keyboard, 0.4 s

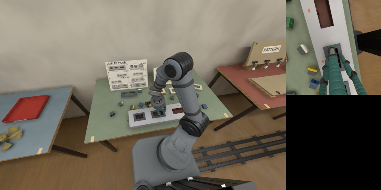R 153 724 397, 26 96 5, 63 -13 -77, 53. Base. Camera 801, 0 78 63, 100 0 0

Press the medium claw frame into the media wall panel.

> f10
